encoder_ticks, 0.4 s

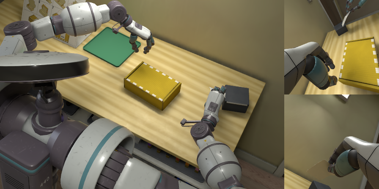R joints 39 65 -54 112 -56 -46 117, 727 -337 1003, 86 2 -51, 51 1 86, 0, tips 21 53 153, 29 68 154, 6 68 155. L joints 84 39 -71 81 90 -57 -28, 803 113 998, 1 -3 -100, -46 88 -3, 24, tips 21 -35 153, 29 -79 155, 6 -79 154. Torso joints 531. Base. Camera -307 -491 2206, 55 29 -78, 50 -87 3
2494,2784,1437,3326,1409,1521,3377,0,21,53,153,29,68,154,6,68,155,2999,2492,1235,2975,3076,1402,1734,24,21,-35,153,29,-79,155,6,-79,154,531,0,0,2048

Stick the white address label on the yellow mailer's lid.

2514,2649,1405,3377,1469,1367,3175,0,22,63,149,30,60,151,6,62,152,3005,2474,1221,2990,3041,1411,1794,17,21,-37,153,30,-78,155,6,-78,154,531,0,0,2048
